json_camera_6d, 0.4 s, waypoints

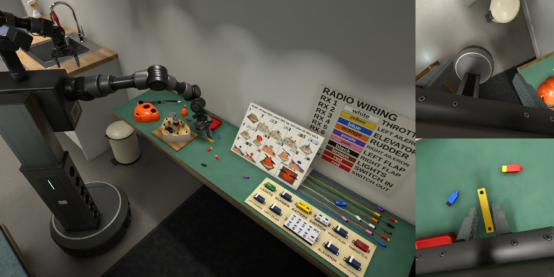R 3 -13 1587, 27 85 46, -67 51 -54, 27. L -882 -464 1674, -1 72 69, 99 -7 8, 110. Base. Camera 1113, 0 -72 -69
{"right": {"position": [0.003, -0.013, 1.587], "rotation": [0.690, 0.158, -0.706, -0.670, 0.510, -0.540], "gripper": 0.027}, "left": {"position": [-0.882, -0.464, 1.674], "rotation": [-0.103, -0.687, 0.720, 0.995, -0.067, 0.078], "gripper": 0.110}, "base": [0.000, 0.000, 0.000]}

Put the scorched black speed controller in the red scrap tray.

{"right": {"position": [-0.093, -0.036, 1.498], "rotation": [0.690, 0.158, -0.706, -0.669, 0.510, -0.540], "gripper": 0.038}, "left": {"position": [-0.883, -0.464, 1.674], "rotation": [-0.103, -0.687, 0.719, 0.995, -0.068, 0.078], "gripper": 0.110}, "base": [0.000, 0.000, 0.000]}
